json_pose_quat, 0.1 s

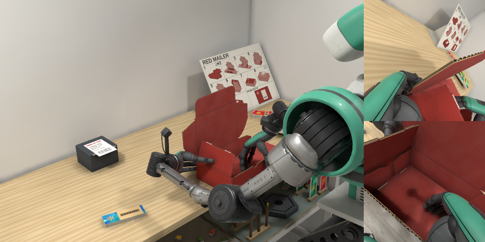R 421 -43 854, -32 23 -92, 93 27 -25, 81, tips 15 -1 124, 21 94 126, 4 95 126, -12 94 121, -28 95 107. L 525 101 904, -46 -86 -22, -86 37 35, 84, tips 15 3 124, 21 -96 125, 4 -97 125, -13 -97 121, -27 -93 108. Base. Camera -409 977 1644, 70 -58 -42, -65 -76 -3
{"right": {"position": [0.421, -0.043, 0.854], "rotation": [0.201, -0.602, -0.773, 0.008], "gripper": 0.081, "thumb": [0.015, -0.001, 0.124], "index": [0.021, 0.094, 0.126], "middle": [0.004, 0.095, 0.126], "ring": [-0.012, 0.094, 0.121], "little": [-0.028, 0.095, 0.107]}, "left": {"position": [0.525, 0.101, 0.904], "rotation": [0.584, 0.515, -0.588, 0.218], "gripper": 0.084, "thumb": [0.015, 0.003, 0.124], "index": [0.021, -0.096, 0.125], "middle": [0.004, -0.097, 0.125], "ring": [-0.013, -0.097, 0.121], "little": [-0.027, -0.093, 0.108]}, "base": [0.000, 0.000, 0.000]}

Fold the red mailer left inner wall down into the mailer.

{"right": {"position": [0.417, -0.043, 0.838], "rotation": [0.225, -0.598, -0.769, 0.023], "gripper": 0.080, "thumb": [0.015, 0.000, 0.124], "middle": [0.004, 0.094, 0.126], "ring": [-0.017, 0.112, 0.119], "little": [-0.028, 0.096, 0.107]}, "left": {"position": [0.522, 0.085, 0.895], "rotation": [0.587, 0.501, -0.587, 0.245], "gripper": 0.068, "thumb": [0.015, -0.003, 0.126], "index": [0.021, -0.091, 0.126], "middle": [0.004, -0.094, 0.125], "ring": [-0.013, -0.096, 0.122], "little": [-0.028, -0.092, 0.109]}}
